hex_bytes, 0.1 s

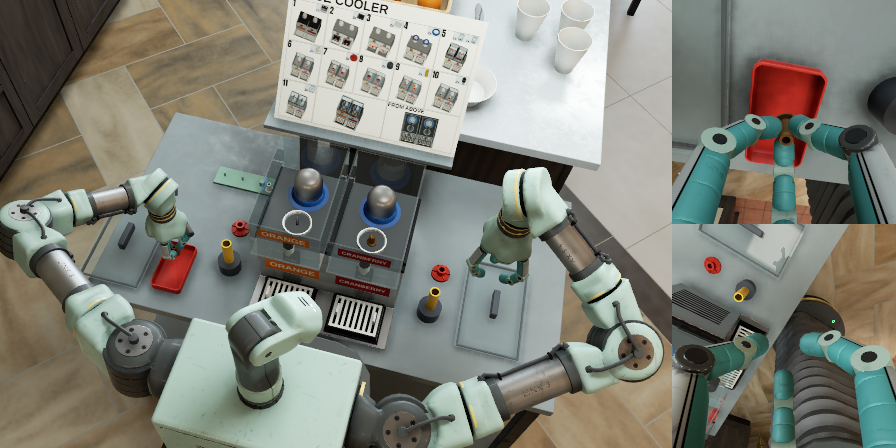R 337 1106 629, 1 100 0, -25 0 -97, 31, tips 0 -23 147, 20 12 147, -21 12 147. L -331 1438 857, 0 100 0, 90 0 44, 8, tips 0 13 146, 9 -6 147, -11 -6 146. Base. Camera 1512, 3 84 54, 100 -4 0

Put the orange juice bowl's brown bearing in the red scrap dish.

800800800800800800C848008008008008008008008008008087FB86D800800800FFF800800800800800800800800800800800800
